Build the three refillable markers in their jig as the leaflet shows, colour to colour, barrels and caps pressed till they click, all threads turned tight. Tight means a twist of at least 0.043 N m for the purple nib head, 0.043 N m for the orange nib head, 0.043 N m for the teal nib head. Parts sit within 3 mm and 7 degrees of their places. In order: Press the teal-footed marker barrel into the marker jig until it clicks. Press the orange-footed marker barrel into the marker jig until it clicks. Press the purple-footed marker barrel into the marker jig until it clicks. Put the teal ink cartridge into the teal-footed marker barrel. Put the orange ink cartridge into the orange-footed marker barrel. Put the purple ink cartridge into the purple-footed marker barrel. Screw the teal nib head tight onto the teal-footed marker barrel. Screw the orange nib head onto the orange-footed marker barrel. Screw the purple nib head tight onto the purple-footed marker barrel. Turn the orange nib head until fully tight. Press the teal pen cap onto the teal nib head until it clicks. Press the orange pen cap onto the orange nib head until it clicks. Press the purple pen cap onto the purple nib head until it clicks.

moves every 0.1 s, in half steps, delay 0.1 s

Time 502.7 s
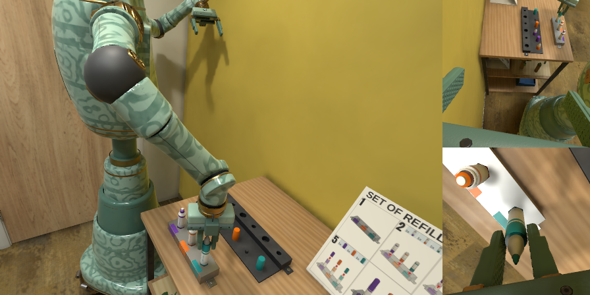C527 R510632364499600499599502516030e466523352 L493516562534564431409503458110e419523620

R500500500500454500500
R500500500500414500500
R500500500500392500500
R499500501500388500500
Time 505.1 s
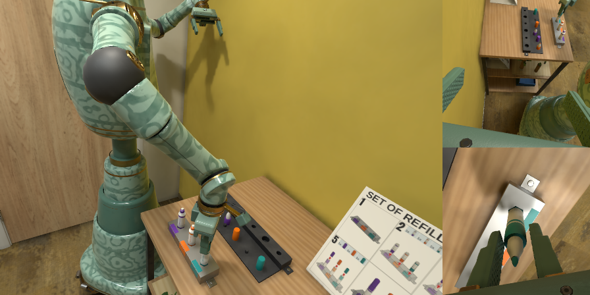C527 R510633364498600497488497401030e465523352 L493516562534564431409503458110e419523620

R500500500500434500500
R499500499500474500500
hold
R500498500500500500497
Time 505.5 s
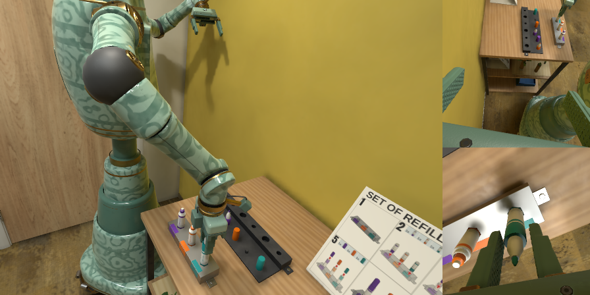C527 R510632364499600497538498408030e465523352 L493516562534564431409503458110e419523620

R500500500500502500496
hold
R499500501501500501497
hold
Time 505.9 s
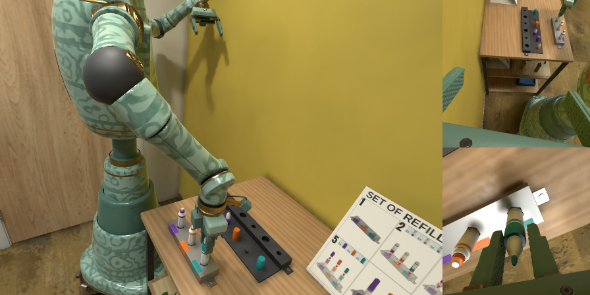C527 R510633364499600497538498407026e465523352 L493516562534564431409503458110e419523620

R500498500500500500497
hold
hold
R500498500500508500500
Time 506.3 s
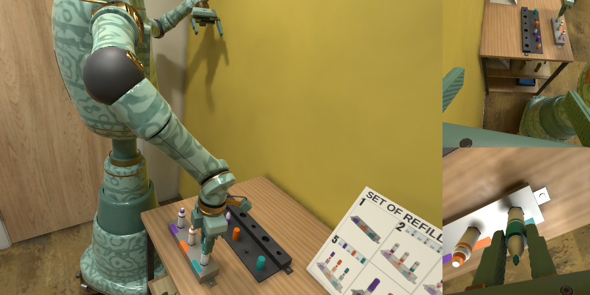C527 R510632364498600498538498407023e465523352 L493516562534564431409503458110e419523620

R500500500500544500500
R500500500500582500500
R500500500499602499500
R500500500499608499500
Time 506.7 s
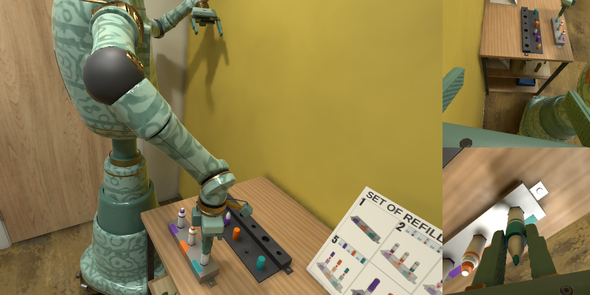C527 R510633364498600498499498400023e465523352 L493516562534564431409503458110e419523620

R499500499500608500500
R499500499500608500500
R499500499500608500500
R499500499500608500500
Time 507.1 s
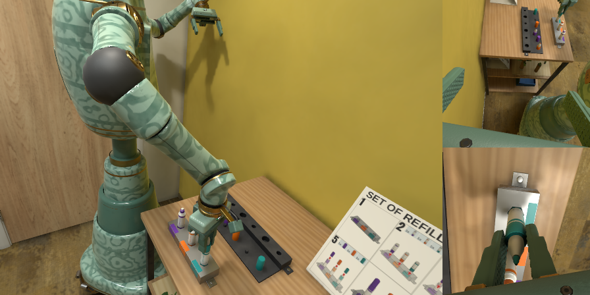C527 R510633364498600498429497430023e465523352 L493516562534564431409503458110e419523620

R499500499500606500500
R500500500500606500500
R500500500500608500500
R500500500499608501500
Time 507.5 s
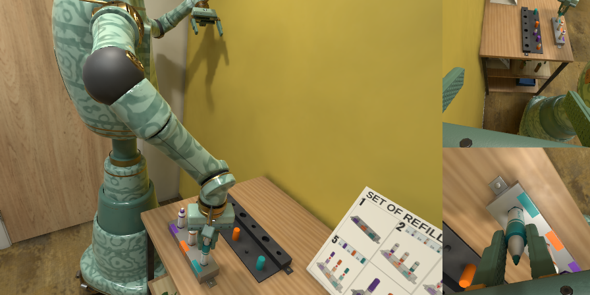C527 R510633364498600498400498501023e465523352 L493516562534564431409503458110e419523620

R499500499499606501500
R499500499500608500500
R497500500500608500500
R499500501500608500500
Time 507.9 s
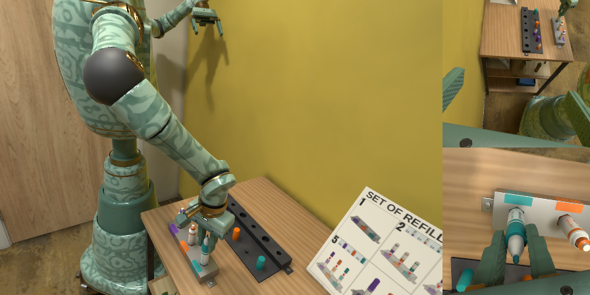C527 R510633364498600499430500571023e465524352 L493516562534564431409503458110e419523620

R499500501500606500500
R500500500500608500500
R500500500500608500500
R500500500500608500508e507494501
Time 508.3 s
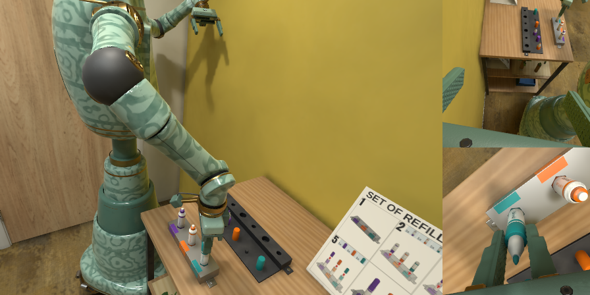C527 R510633364498600499500501600023e465524352 L493516562534564431409503458110e419523620

R500500500500608500500
R501498499500608500500
R497498500500608500500
R500498500500600500500
